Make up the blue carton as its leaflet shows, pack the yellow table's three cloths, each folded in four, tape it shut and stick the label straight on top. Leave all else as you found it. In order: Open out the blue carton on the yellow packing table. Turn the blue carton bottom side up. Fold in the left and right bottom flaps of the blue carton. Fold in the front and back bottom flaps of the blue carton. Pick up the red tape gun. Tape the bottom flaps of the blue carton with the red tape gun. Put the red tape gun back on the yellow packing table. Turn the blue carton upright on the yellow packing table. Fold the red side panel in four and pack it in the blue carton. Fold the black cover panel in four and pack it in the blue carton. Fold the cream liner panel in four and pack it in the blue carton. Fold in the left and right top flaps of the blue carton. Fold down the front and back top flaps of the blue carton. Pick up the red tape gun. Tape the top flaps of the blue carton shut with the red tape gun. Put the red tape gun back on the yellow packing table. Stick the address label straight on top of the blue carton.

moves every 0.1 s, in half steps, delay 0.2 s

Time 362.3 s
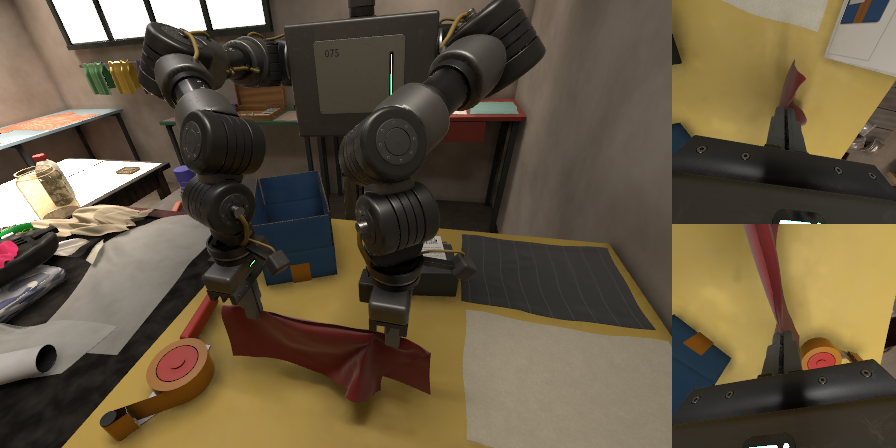C533 R456606342500600500470500405003e433513395 L513606325500600500470500404002e551515369

R504536508 L501536508
R506530519 L508530520
R507526527 L509524526
R509524529 L510524527
R509526526 L509528526
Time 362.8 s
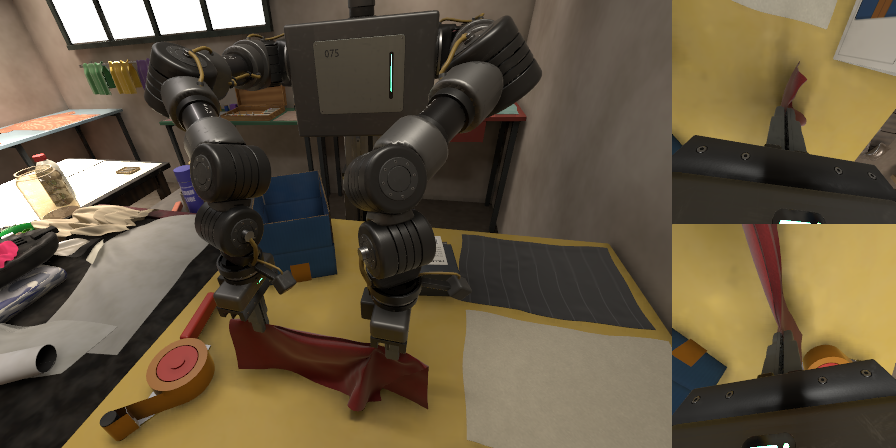C533 R457615345500600500470500405003e432518395 L514615327500600500471500404002e553520368

R509528526 L509528526
R509526526 L507526525
R509526526 L507526527
R509524526 L509526529
R507526527 L510526527
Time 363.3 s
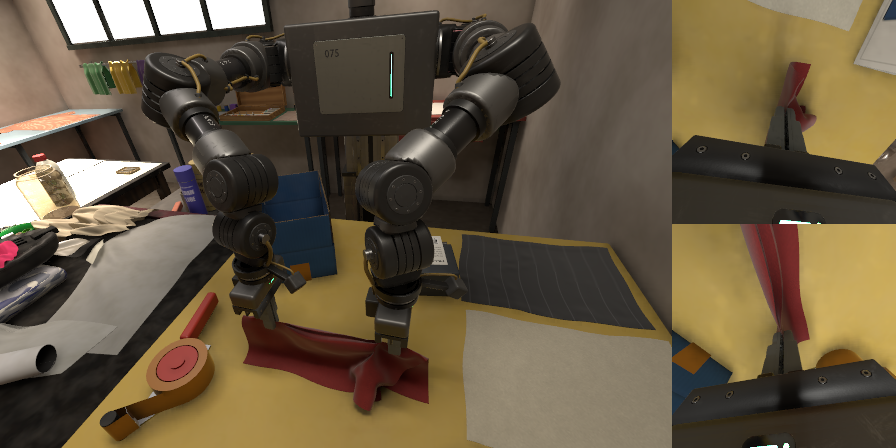C533 R459622351500600500470500405003e428522395 L516622334500600500470500404002e559523367

R507526527 L509526526
R510528527 L509526526
R510526527 L507526527
R509526526 L509526529
R507526527 L509526529
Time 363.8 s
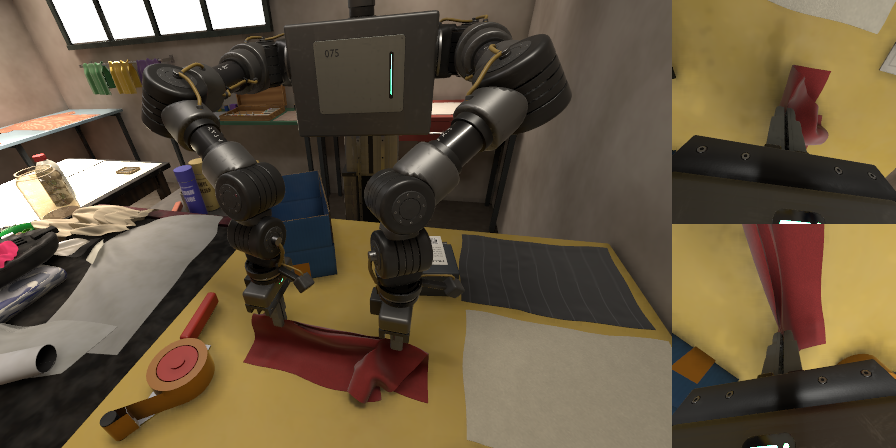C533 R462629358500600500470500405003e426526396 L518629341500600500470500404002e563526366

R507526527 L509526526
R509528531 L508528530
R513530534 L510530534
R512530535 L512530535
R511528533 L511528533
